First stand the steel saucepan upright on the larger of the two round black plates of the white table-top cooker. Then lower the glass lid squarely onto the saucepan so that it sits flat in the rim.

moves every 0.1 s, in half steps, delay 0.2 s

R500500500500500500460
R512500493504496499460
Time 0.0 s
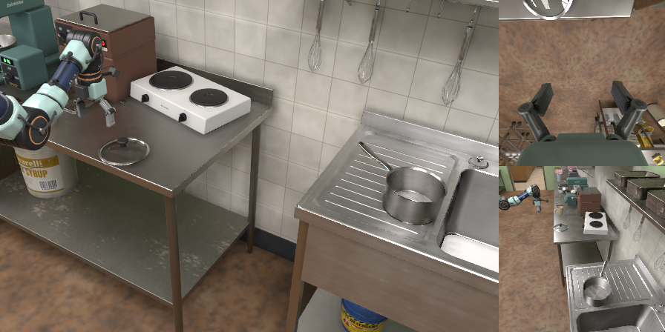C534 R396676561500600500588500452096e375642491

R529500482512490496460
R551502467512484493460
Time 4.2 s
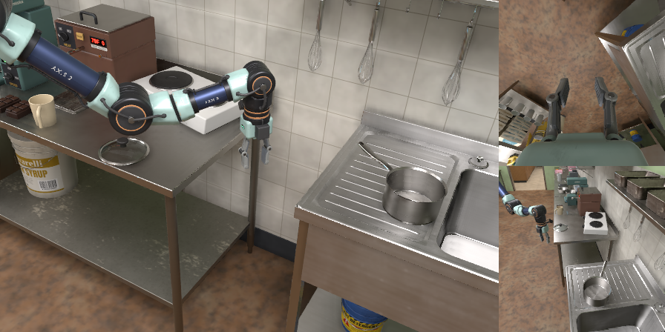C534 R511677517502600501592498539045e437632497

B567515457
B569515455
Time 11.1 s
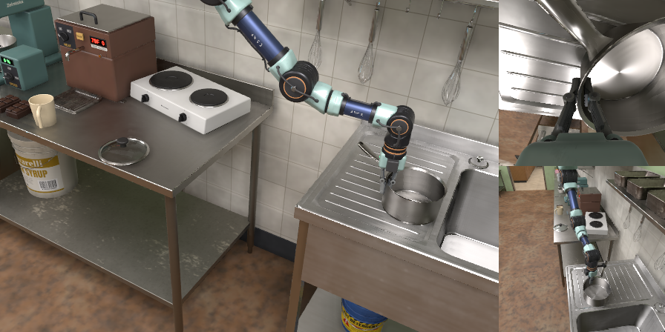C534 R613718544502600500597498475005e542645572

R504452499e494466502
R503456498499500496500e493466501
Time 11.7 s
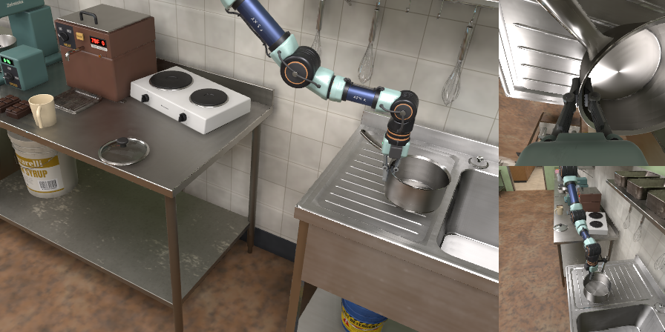C534 R613706544501600499597499475005e542633572

hold
hold
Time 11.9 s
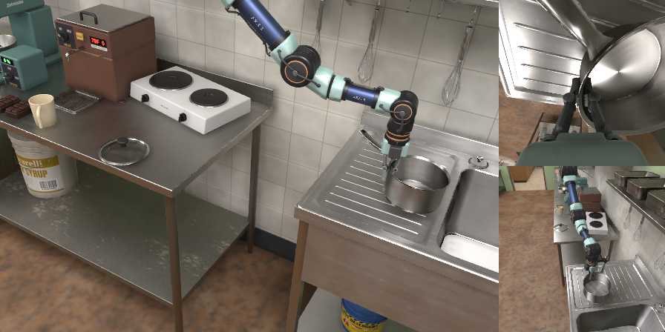C534 R612707545501600499597499475005e542633572

R490496510500496497500
R473494527500492497500
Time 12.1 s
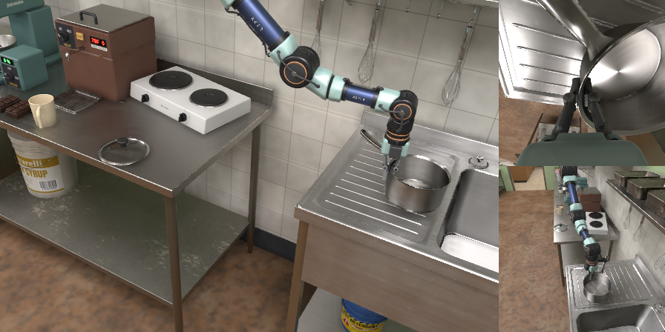C534 R613706545502600500597498475005e541634572

R451494547500486497500
R433492561500482497500
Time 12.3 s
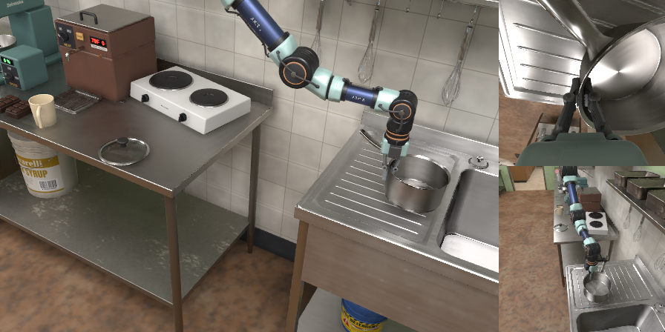C534 R612706545503600500597498477005e540635573

R423492570500480500500
R419492572501480502500
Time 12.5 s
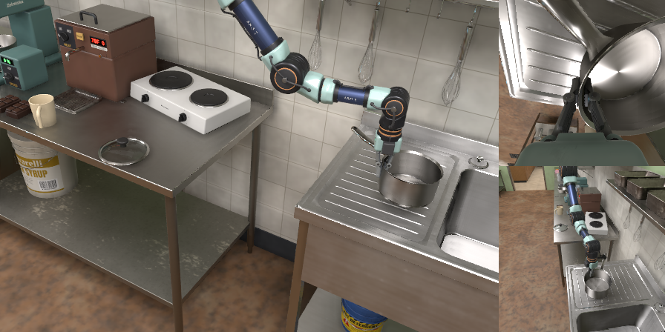C534 R607705550503600500598497481005e533642576

R422490572500480500500
R422490572502480499500
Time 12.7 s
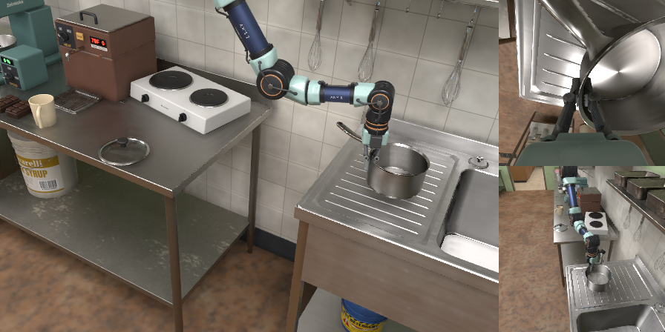C534 R598705558504600500599496489005e523649581

R421492574503480500500
R421492571501480502500
